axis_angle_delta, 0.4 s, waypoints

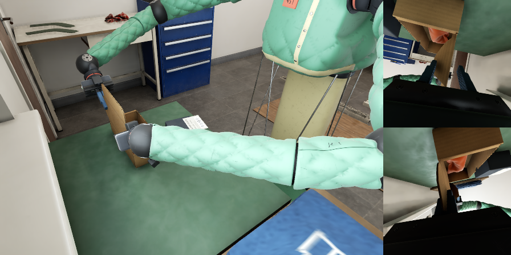R 811 -296 892, 0 87 -50, -100 0 0, 3. L 809 -85 891, -4 -86 -50, 100 -4 0, 51. Base. Camera 974 514 1374, -45 -65 -61, -83 56 1

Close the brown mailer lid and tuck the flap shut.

right position: -0.1 0.1 0.0; gripper: 4.3
left position: 0.0 -0.3 0.0; rotation: 0.11 0.01 0.99 0.1; gripper: 1.1
base: 0.0 0.0 0.0
